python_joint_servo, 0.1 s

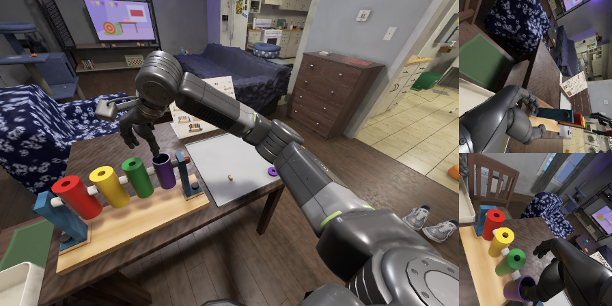R joints 87 21 -56 97 63 -90 32, 527 -11 283, -1 0 -100, 83 56 0, 69, tips 15 5 124, 23 89 126, 7 89 125, -10 40 66, -21 39 60. L joints 25 71 -12 63 141 -80 31, 462 473 199, 1 -100 0, -82 -1 57, 34, tips 15 -22 124, 23 -72 126, 6 -72 125, -10 -40 66, -21 -39 59. Torso joints 234. Base. Head -29 36. Camera 117 -38 580, 65 -39 -66, -48 -88 5
right.servo_j([1.516, 0.370, -0.983, 1.685, 1.106, -1.572, 0.552])
right.gripper.move(0.069)
right.move_thumb(0.015, 0.005, 0.124)
right.move_index(0.023, 0.089, 0.126)
right.move_middle(0.007, 0.089, 0.125)
right.move_ring(-0.010, 0.040, 0.066)
right.move_little(-0.021, 0.039, 0.060)
left.servo_j([0.428, 1.247, -0.217, 1.091, 2.458, -1.393, 0.546])
left.gripper.move(0.034)
left.move_thumb(0.015, -0.022, 0.124)
left.move_index(0.023, -0.072, 0.126)
left.move_middle(0.006, -0.072, 0.125)
left.move_ring(-0.010, -0.040, 0.066)
left.move_little(-0.021, -0.039, 0.059)
torso.move(0.234)
base.move(0.000, 0.000, 0.000)
head.move(-0.501, 0.635)

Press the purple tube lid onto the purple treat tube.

right.servo_j([1.469, 0.508, -0.929, 1.699, 1.186, -1.536, 0.384])
right.gripper.move(0.070)
left.servo_j([0.430, 1.245, -0.218, 1.087, 2.457, -1.395, 0.545])
left.move_thumb(0.014, -0.022, 0.124)
left.move_index(0.023, -0.071, 0.126)
head.move(-0.499, 0.635)
